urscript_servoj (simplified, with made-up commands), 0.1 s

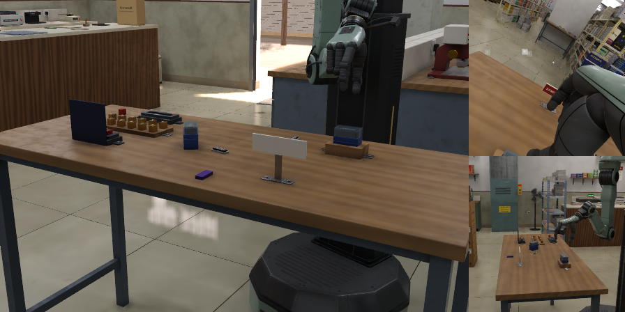R joints -58 -10 144 -26 -88 33, 359 304 178, 19 20 -96, 93 28 24, 47, tips 19 11 148, 19 101 148, 8 53 89, -13 48 80. Torso joints 651. Base. Camera 1446 1113 403, -63 -72 -29, -75 66 1
servoj([-1.0191, -0.1676, 2.5053, -0.4508, -1.5334, 0.5842])
rq_move(152)
set_thumb([0.019, 0.011, 0.148])
set_index([0.019, 0.101, 0.148])
set_middle([0.008, 0.053, 0.089])
set_ring([-0.013, 0.048, 0.080])
set_torso([0.651])
set_base([0.000, 0.000, 0.0000])

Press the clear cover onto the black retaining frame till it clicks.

halt
